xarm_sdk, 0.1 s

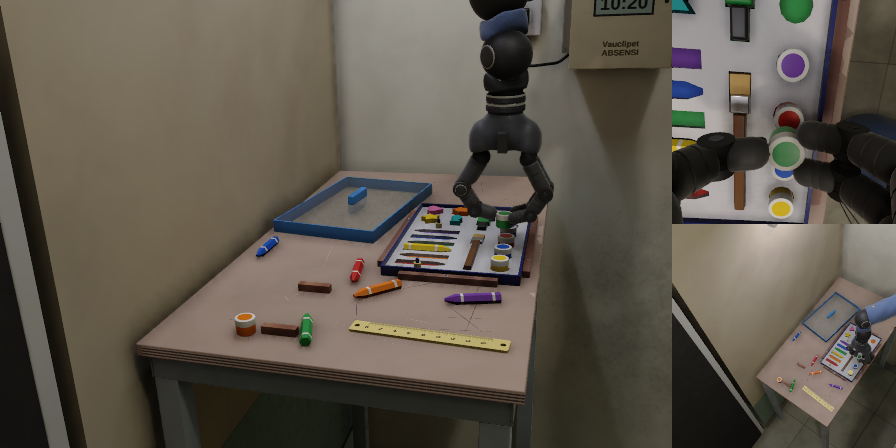R 537 -492 59, -1 1 -100, -100 1 1, 17, tips 0 -22 158, 15 18 160, -15 18 160. Base. Camera 464 622 437, 29 -90 -32, -96 -29 -5
arm.set_servo_cartesian([536.8, -491.8, 58.8, 179.4, 0.3, -90.5])
arm.set_gripper_position(97)
arm.move_thumb(0.0, -21.6, 158.1)
arm.move_index(15.2, 18.3, 160.4)
arm.move_middle(-15.2, 18.1, 160.4)
base.move(0.0, 0.0, 0.0)

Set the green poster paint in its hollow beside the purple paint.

arm.set_servo_cartesian([533.6, -546.4, 58.2, 179.5, 0.1, -90.7])
arm.set_gripper_position(14)
arm.move_thumb(0.0, -17.7, 156.8)
arm.move_index(15.2, 14.6, 158.9)
arm.move_middle(-15.2, 14.4, 159.0)
base.move(0.0, -0.1, 0.0)
